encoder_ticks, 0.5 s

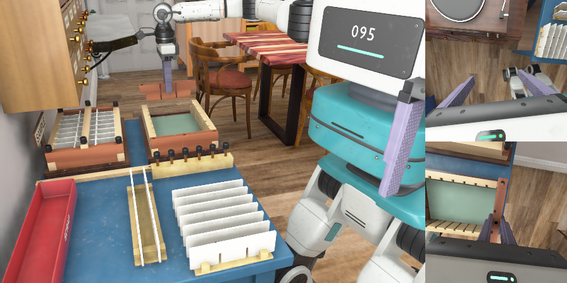R joints 89 105 -93 78 -89 86 -13, 247 -698 861, 0 0 -100, -23 -97 0, 20. L joints 109 69 -81 124 112 -108 59, 330 290 1029, 0 0 -100, 0 -100 0, 128. Torso joints 316. Base. Camera 676 406 1263, -43 -77 -47, -87 49 0
3059,3242,989,2939,1038,3028,1895,20,3293,2835,1130,3463,3324,817,2724,128,316,0,0,2048

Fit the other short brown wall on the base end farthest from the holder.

3053,3240,979,2937,1040,3012,1895,9,3293,2834,1131,3463,3324,816,2724,128,316,0,0,2048
